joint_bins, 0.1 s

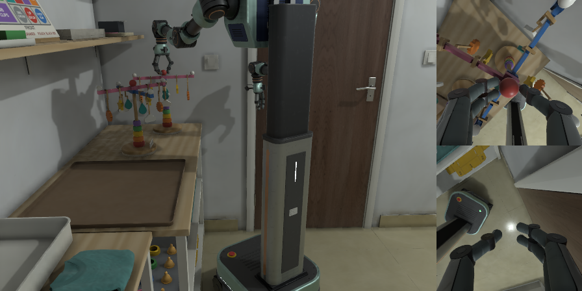R joints 12 6 82 2 -99 53, 466 -293 936, -9 -7 -99, 58 -81 0, 24, tips 0 -21 145, 12 20 146, -12 20 146. L joints 61 -2 43 -1 -105 99, 682 217 1168, 0 0 -100, 13 -99 0, 33, tips 0 26 145, 12 -24 146, -12 -25 147. Torso joints 932. Base. Camera -1132 931 1390, 82 -48 -33, -51 -86 -2

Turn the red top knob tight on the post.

128 128 128 128 128 128 48 128 128 128 128 128 128 128 128 128 128 128 127 128 129 169 66 128 128 128 128 128 128 128 128 128 128 128 128 128
